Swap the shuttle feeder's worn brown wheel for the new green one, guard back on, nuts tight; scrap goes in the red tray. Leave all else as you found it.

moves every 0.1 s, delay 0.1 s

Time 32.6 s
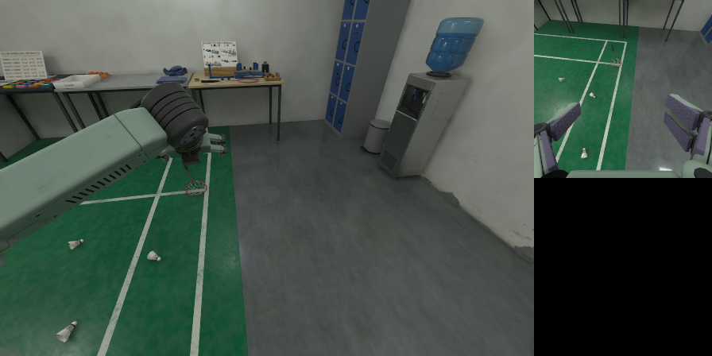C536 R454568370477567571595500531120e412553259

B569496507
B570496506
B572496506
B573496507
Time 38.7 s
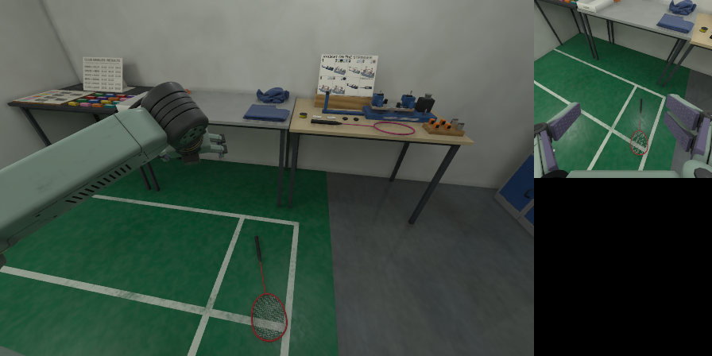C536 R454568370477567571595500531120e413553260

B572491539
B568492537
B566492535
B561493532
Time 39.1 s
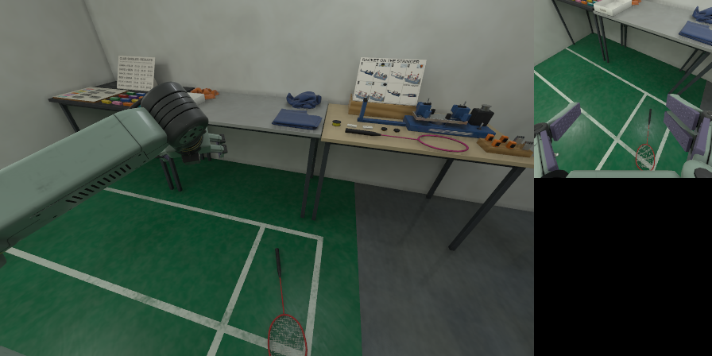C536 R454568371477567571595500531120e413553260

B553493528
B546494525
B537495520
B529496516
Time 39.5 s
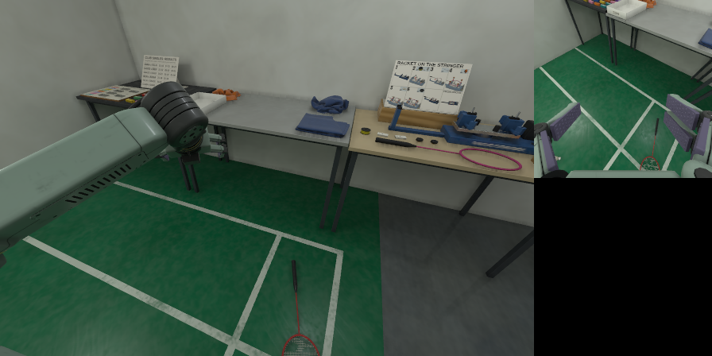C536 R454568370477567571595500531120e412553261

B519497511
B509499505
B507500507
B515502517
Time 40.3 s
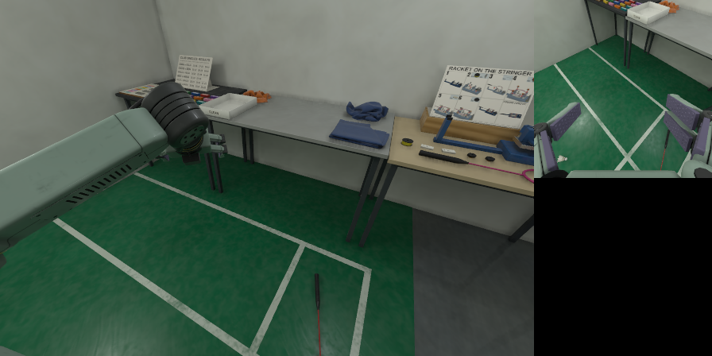C536 R454568370477567571595500531120e414553262

B564512572
B566513574
B562512569
B556511564
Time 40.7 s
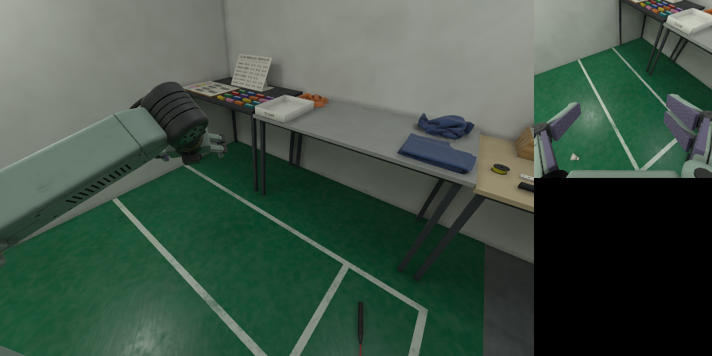C536 R454568370477567571595500531120e414553261

B547509555
B536506542
B523503525
B510501511
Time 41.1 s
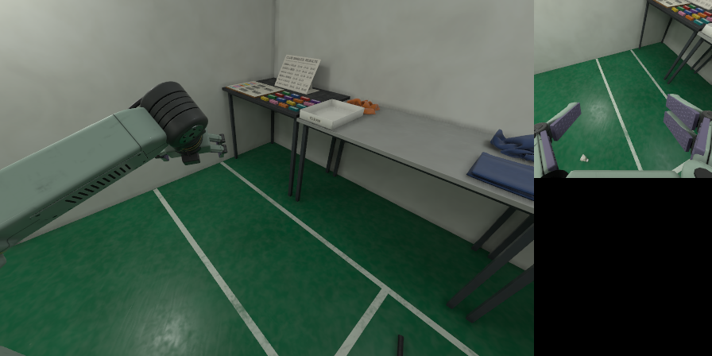C536 R454568370477567571595499531120e413553262

B505500503
B507498501
B515497503
B523496505
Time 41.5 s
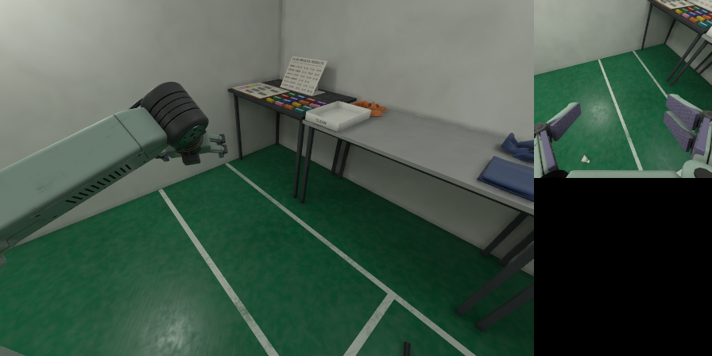C536 R454568371477567571595500531120e411553262

B531496507
B537495508
B542494509
B546493510
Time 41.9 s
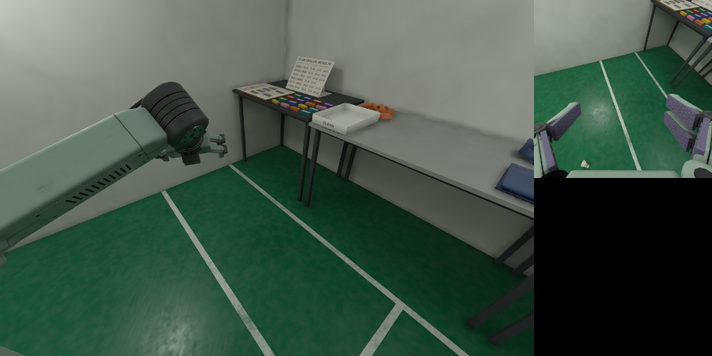C536 R454568370477567571595500531120e412553260

B551492511
B557491513
B561491514
B564491514
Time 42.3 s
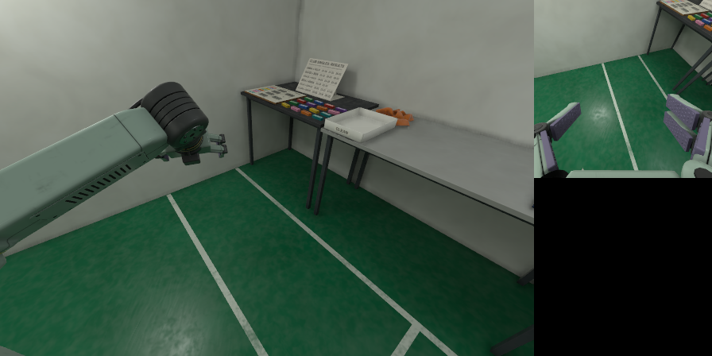C536 R454568370477567571595500531120e412553260

B568490515
B571489515
B573489516
B575489516
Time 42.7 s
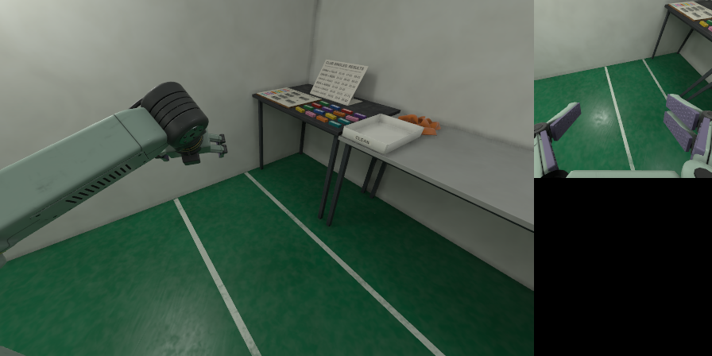C536 R454568370477567571595500531120e412553259

B576489517
B576489517
B576489517
B577489517
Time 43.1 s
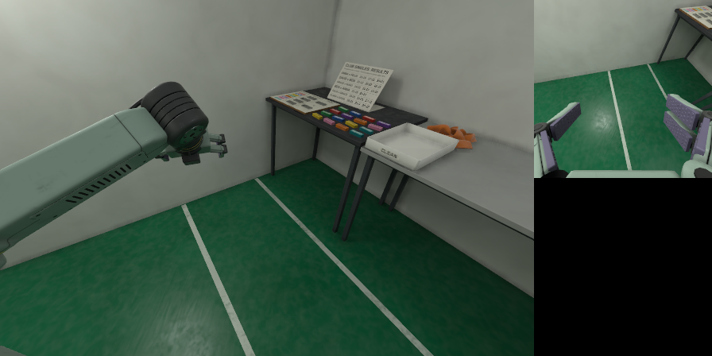C536 R454568371477567571595500531120e412553259

B576489516
B575489516
B572490516
B567491515
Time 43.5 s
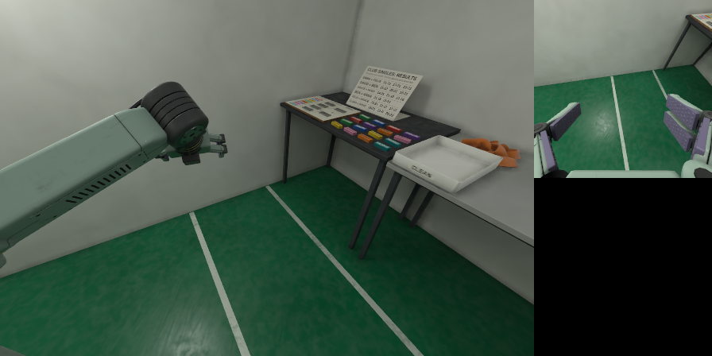C536 R454568370477567571595500531120e412553259

B565491515
B560491513
B556491512
B551492511
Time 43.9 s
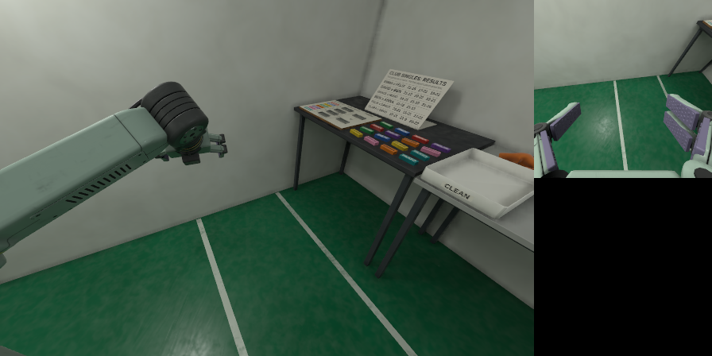C536 R454568370477567571595500531120e412553260

B546493511
B541494509
B535495508
B529495506
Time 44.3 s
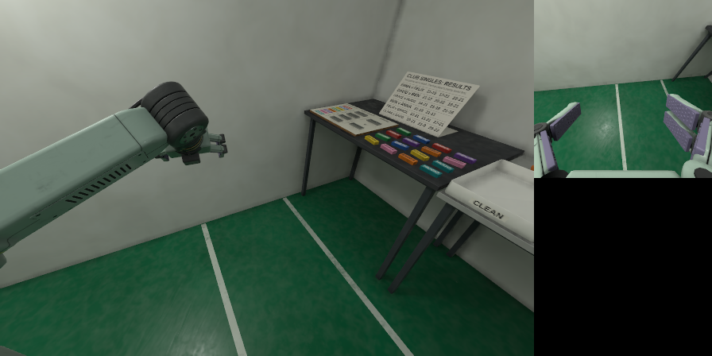C536 R454568370477567571595500531120e412553260

B523496505
B517497503
B510499502
B504500502
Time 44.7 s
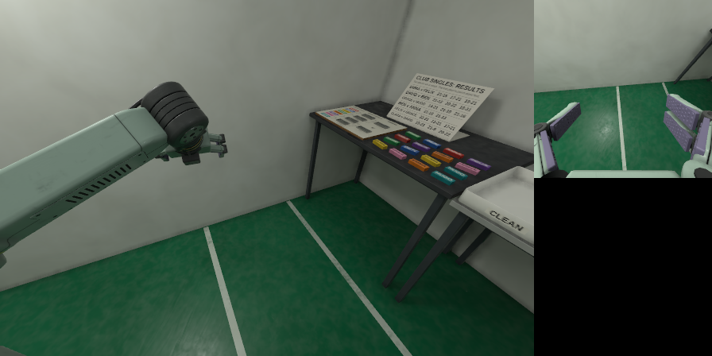C536 R454568370477567571595500531120e411553262

B504500503
B509501507
B516502511
B522503516
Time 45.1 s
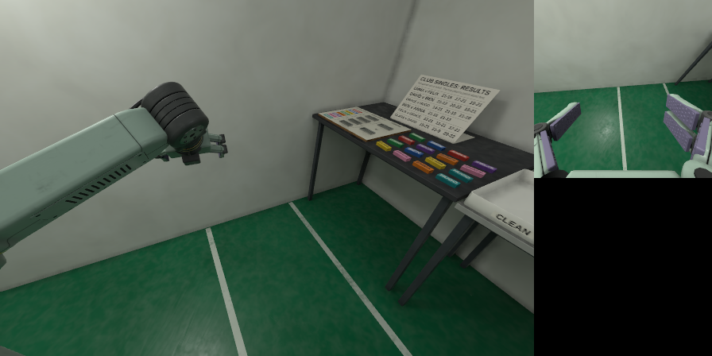C536 R454568370477567571595500531120e411553262

B527503520
B533504525
B538505529
B543506532
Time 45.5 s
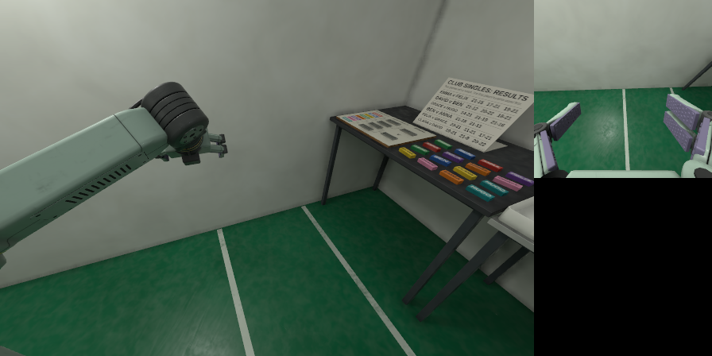C536 R454568370477567571595500531120e412553262

B548507536
B554508540
B557509543
B561510546
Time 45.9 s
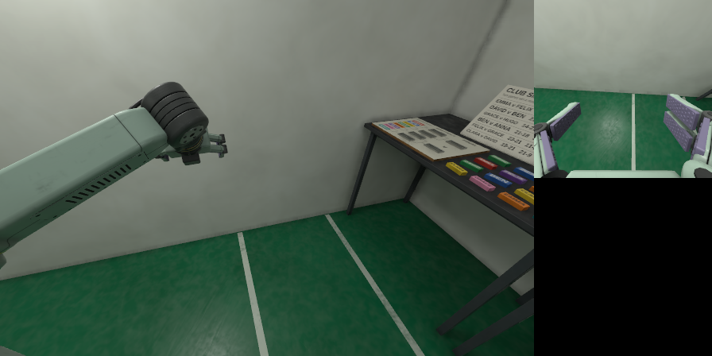C536 R454568370477567571595500531120e413553261

B564510549
B568511551
B571511553
B573512555
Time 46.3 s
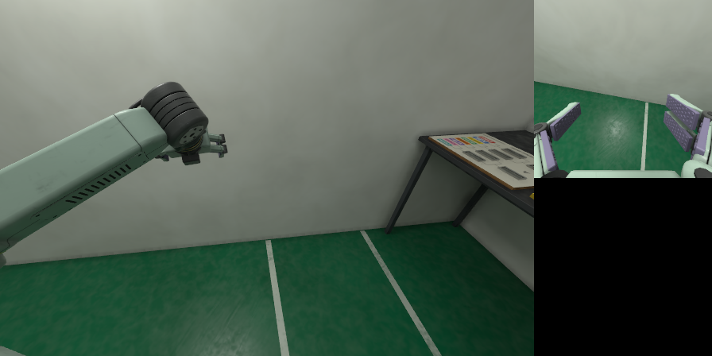C536 R454568371477567571595500531120e414553261

B574512556
B576513558
B578513559
B577513558
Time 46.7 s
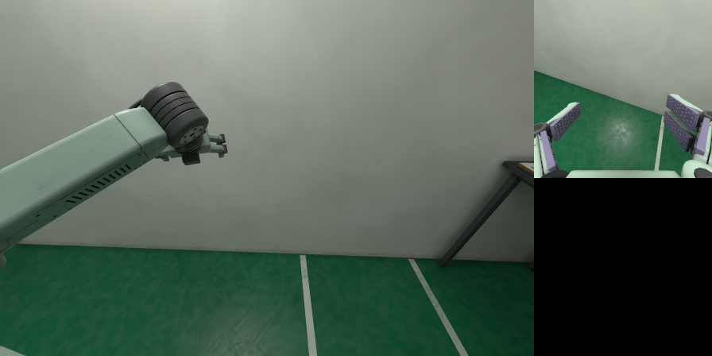C536 R454568370477567571595500531120e414553260

B578513559
B577513558
B575513556
B575513556
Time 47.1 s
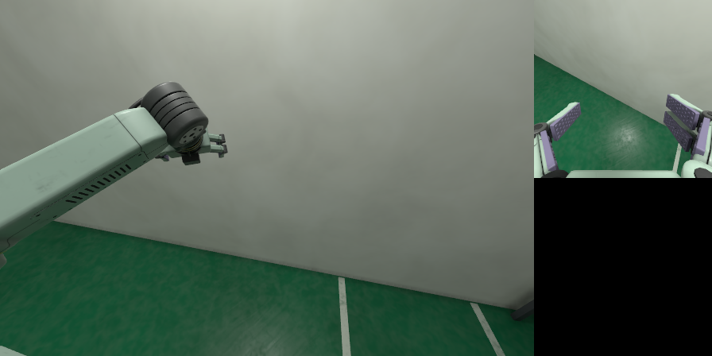C536 R454568370477567571595500531120e414553260

B573512555
B572511554
B567511551
B564510549
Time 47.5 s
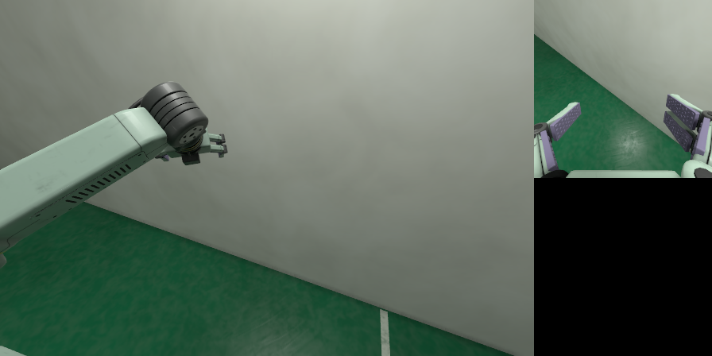C536 R454568370477567571595500531120e414553260

B562510547
B558509543
B553508540
B549507537
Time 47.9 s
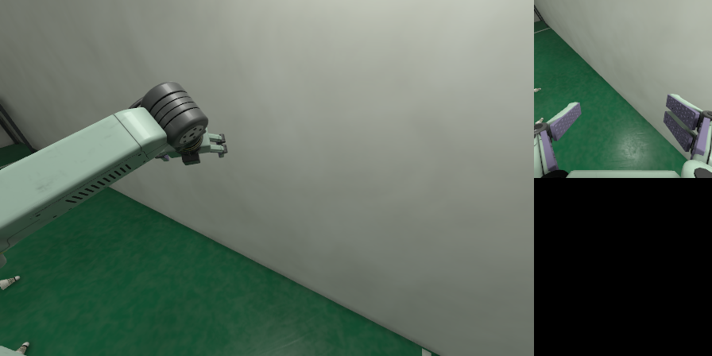C536 R454568370477567571595500531120e413553261

B544506533
B538505529
B534505526
B528504521
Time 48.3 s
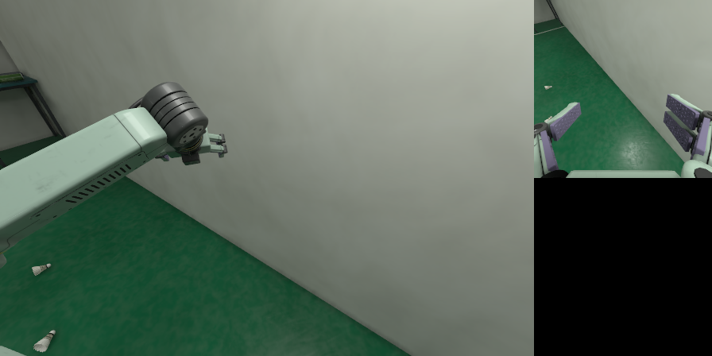C536 R454568370477567571595500531120e412553261

B523503517
B516502512
B510501507
hold
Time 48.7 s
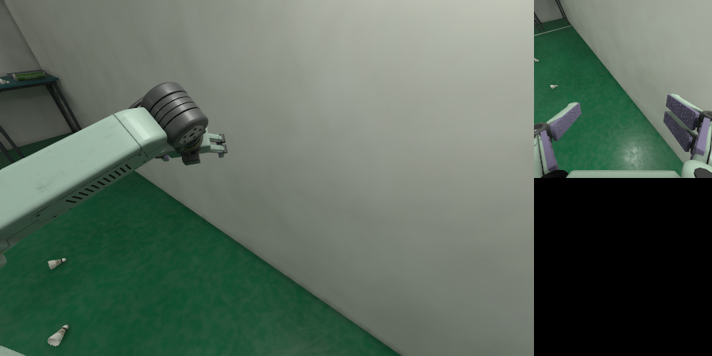C536 R454568370477567571595500531120e411553262

B503500502
B507500503
B513500505
B519500506
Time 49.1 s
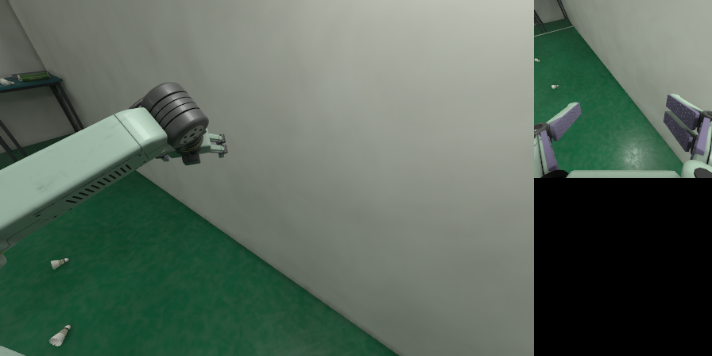C536 R454568371477567571595500531120e411553262

B524500508
B530499510
B535499512
B539499514
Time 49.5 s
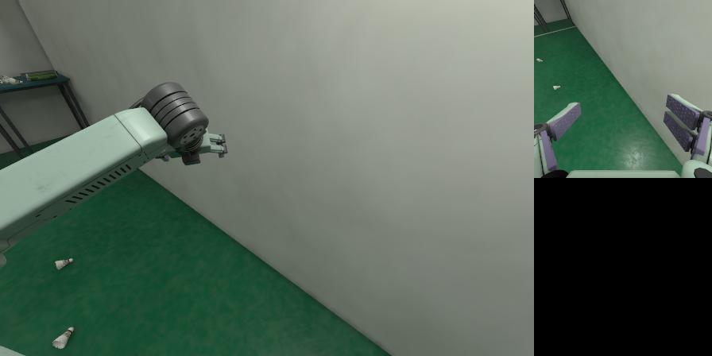C536 R454568371477567571595500531120e412553261

B544500515
B549500517
B553500518
B557500520
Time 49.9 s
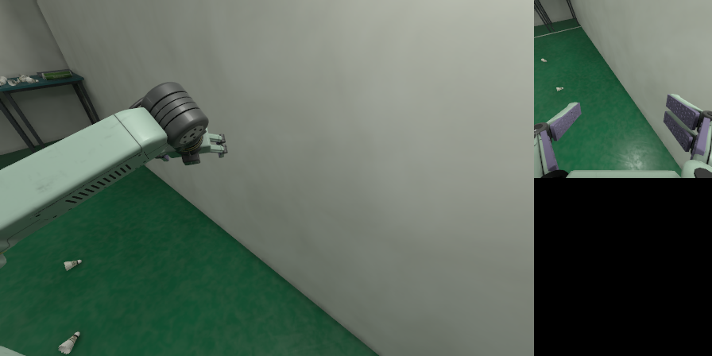C536 R454568370477567571595500531120e412553260

B560500520
B565500522
B567500523
B570500524
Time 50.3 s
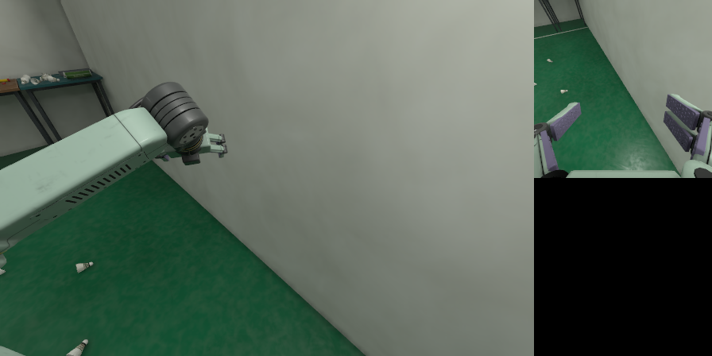C536 R454568370477567571595500531120e413553260

B572500525
B574500526
B576500527
B579500527
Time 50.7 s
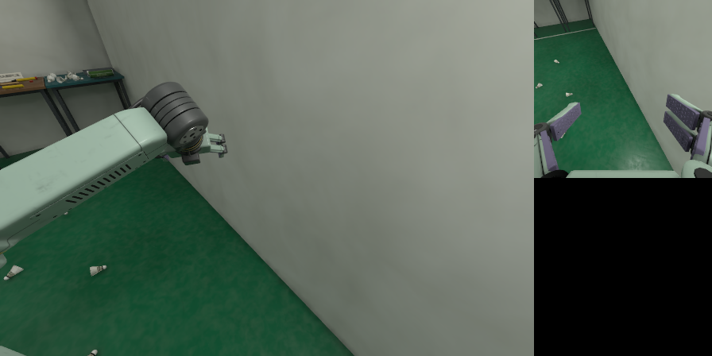C536 R454568371477567571595500531120e413553260

B578500527
B578501527
B579501527
B580500527
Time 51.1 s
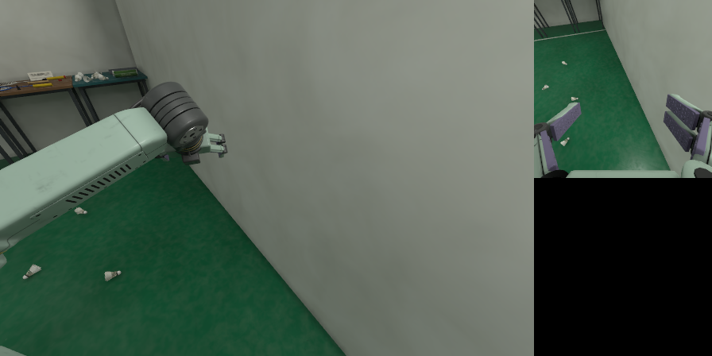C536 R454568371477567571595500531120e413553260

B580500527
B576500526
B576500527
B573500526
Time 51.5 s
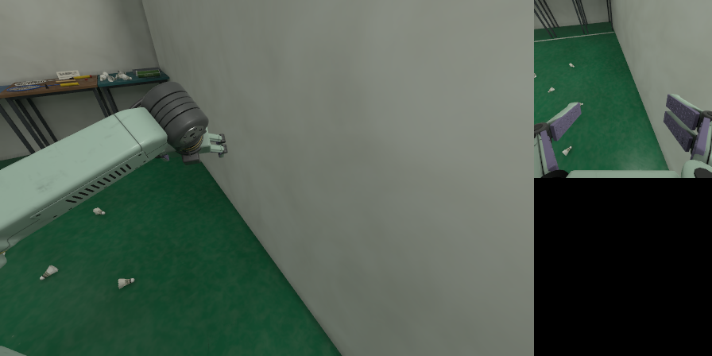C536 R454568371477567571595500531120e413553260

B571500525
B569500524
B566500523
B563500521
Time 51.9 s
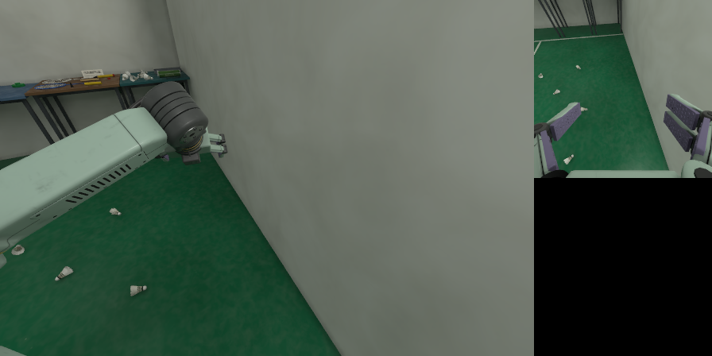C536 R454568370477567571595500531120e413553260

B561500521
B556500519
B553500518
B547500516
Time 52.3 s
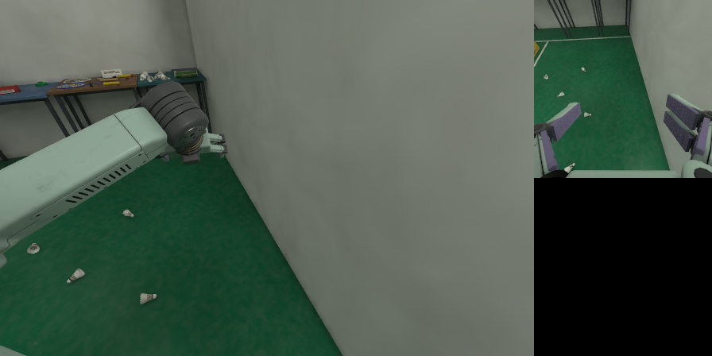C536 R454568370477567571595500531120e412553260

B542499515
B537499513
B533500511
B528500510
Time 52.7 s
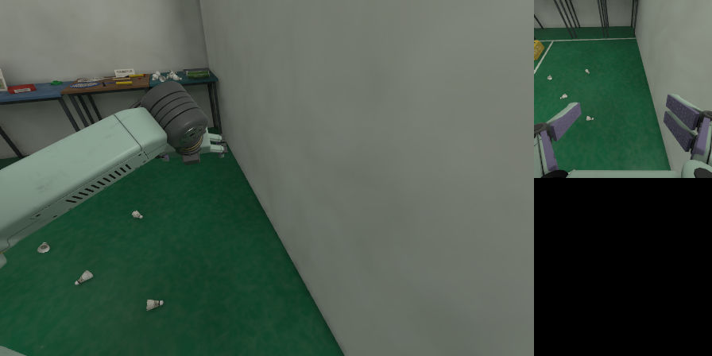C536 R454568370477567571595500531120e412553261

B522500508
B517499506
B512500504
B507500502
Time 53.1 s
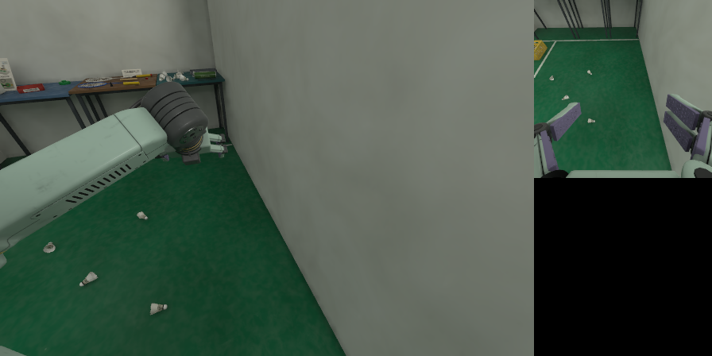C536 R454568370477567571595500531120e411553262

hold
hold
hold
hold
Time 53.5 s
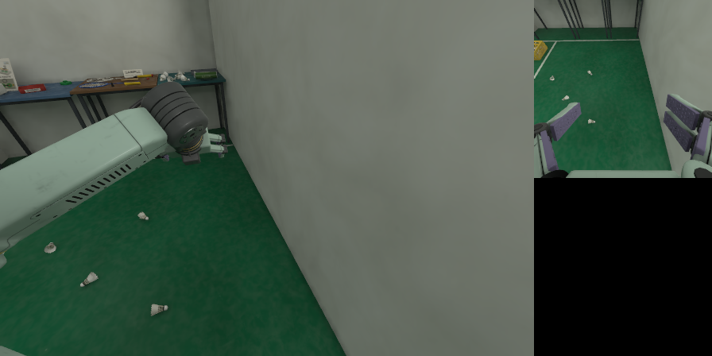C536 R454568370477567571595500531120e411553262

hold
B501500500
B504500500
B509499500
B515499501
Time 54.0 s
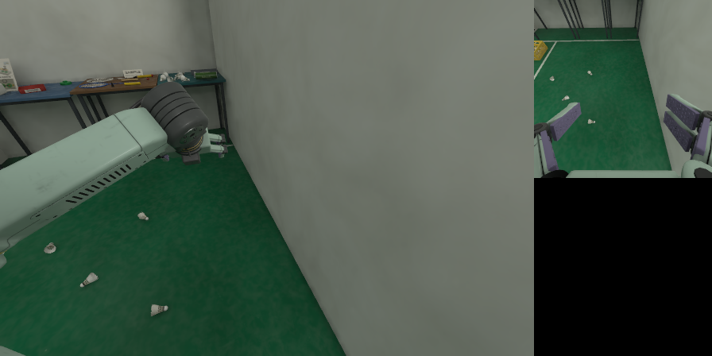C536 R454568371477567571595500531120e411553262

B520498501
B525498501
B530498501
B534498502
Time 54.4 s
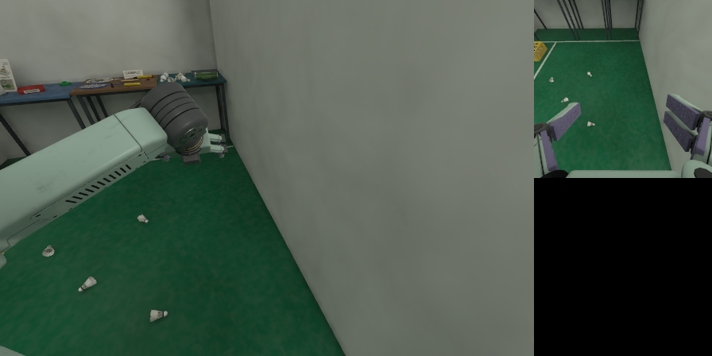C536 R454568371477567571595500531120e411553261

B538497502
B543496502
B548496502
B551496502
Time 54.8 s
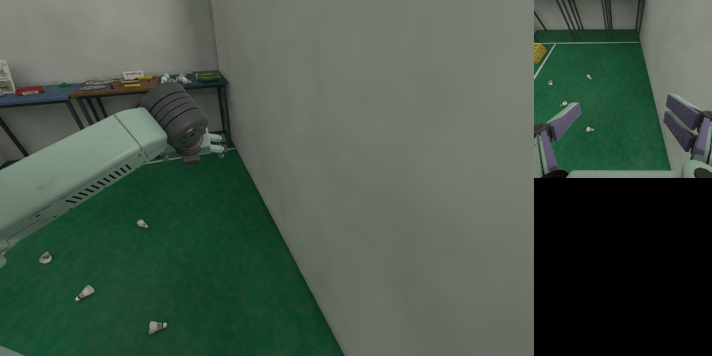C536 R454568371477567571595500531120e411553260

B554496503
B558496503
B562496503
B565495503
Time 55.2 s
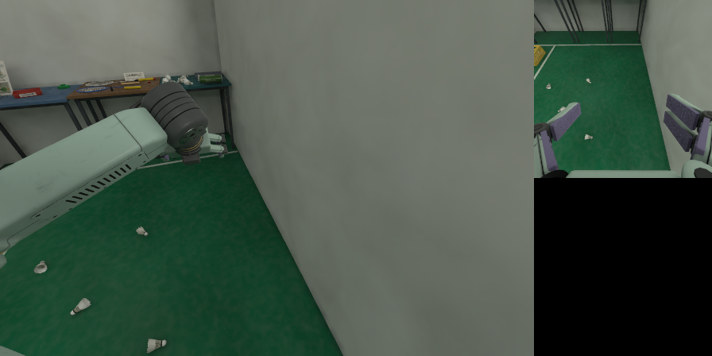C536 R454568370477567571595500531120e412553259

B568495503
B571495503
B571495503
B573494503
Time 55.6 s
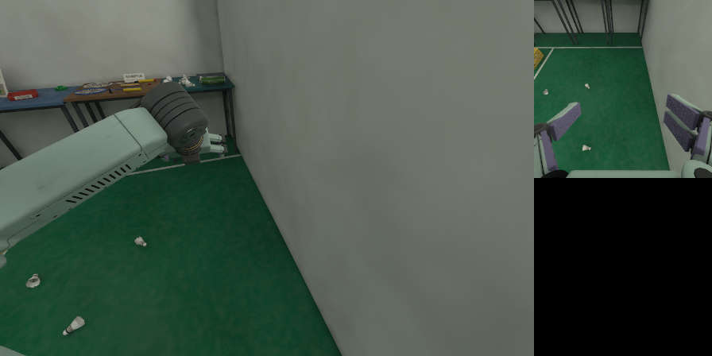C536 R454568370477567571595500531120e412553259

B576494504
B577494504
B579494504
B578494503
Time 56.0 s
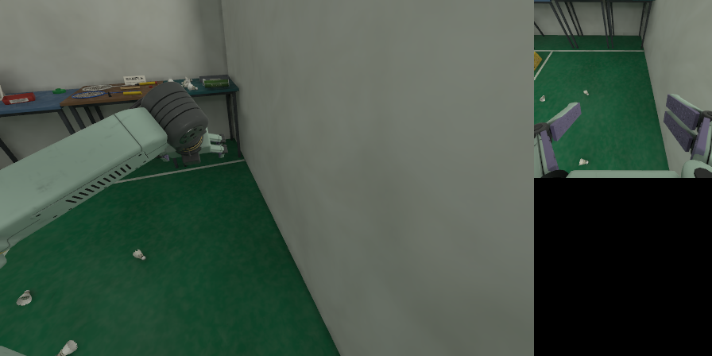C536 R454568370477567571595500531120e412553258

B578495503
B580495504
B580494504
B579494504
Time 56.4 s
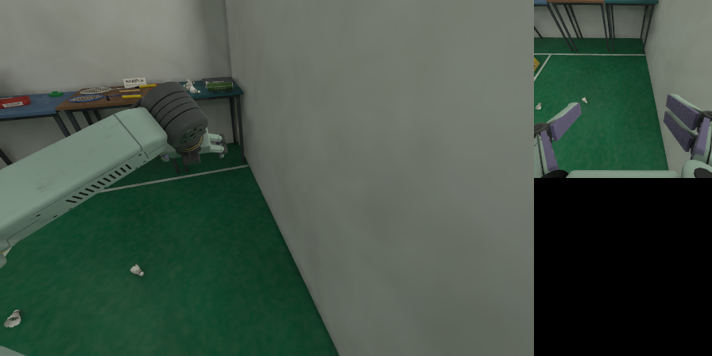C536 R454568370477567571595500531120e412553258

B577494503
B577494503
B576494503
B575495504
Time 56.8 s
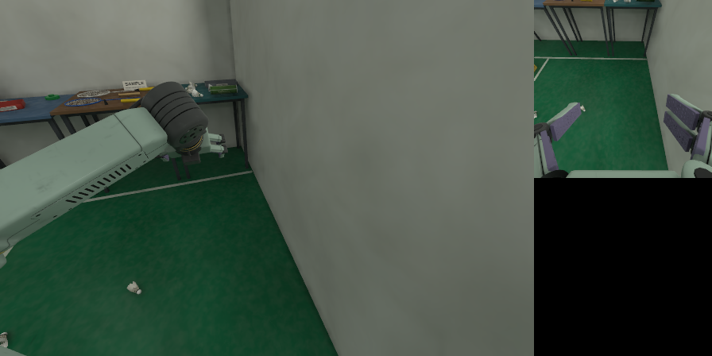C536 R454568370477567571595500531120e412553258

B573495504
B568495503
B567495503
B564495503
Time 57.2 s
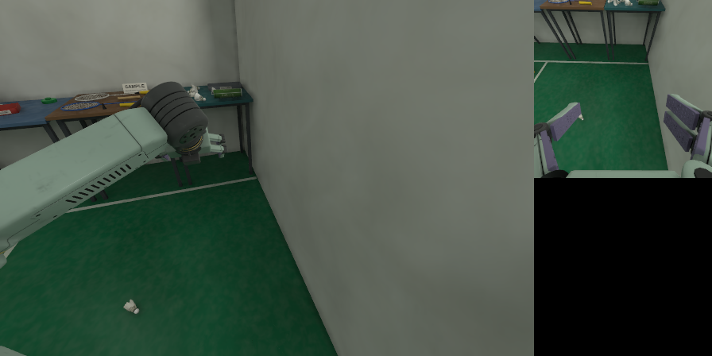C536 R454568370477567571595500531120e412553259

B561495503
B557496502
B554496502
B550496502
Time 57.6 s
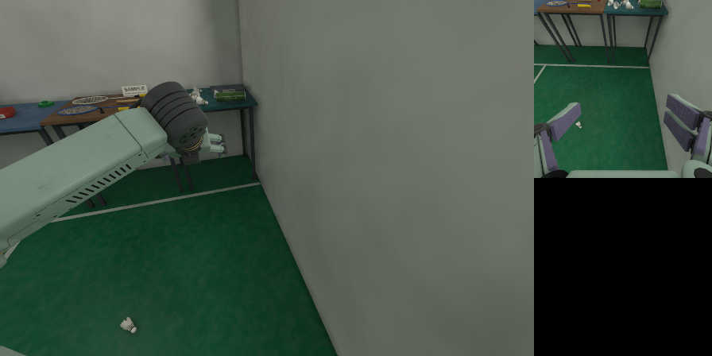C536 R454568371477567571595500531120e412553260

B546496503
B541497502
B538497502
B533498501
